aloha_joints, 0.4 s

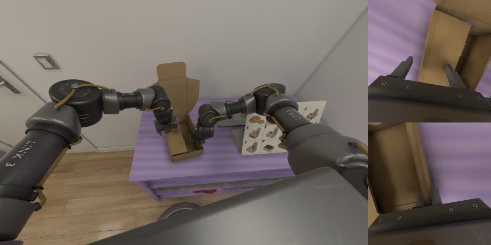R joints 75 30 -106 109 -66 -39 164, 496 -198 28, 34 0 -94, 1 -100 0, 9. L joints 89 -7 -112 74 -63 -4 -7, 552 -40 94, 18 -7 -98, 1 -100 7, 81. Torso joints 786. Base. Head -15 50. Camera 120 -19 678, 62 -17 -76, -26 -97 0
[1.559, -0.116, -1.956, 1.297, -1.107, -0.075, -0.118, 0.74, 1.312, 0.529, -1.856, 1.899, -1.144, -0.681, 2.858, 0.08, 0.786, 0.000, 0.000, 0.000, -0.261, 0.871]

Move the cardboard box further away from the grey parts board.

[1.525, -0.167, -1.975, 1.201, -1.089, -0.061, -0.151, 0.74, 1.286, 0.527, -1.860, 1.862, -1.102, -0.681, 2.816, 0.00, 0.785, 0.000, 0.000, -0.001, -0.260, 0.871]
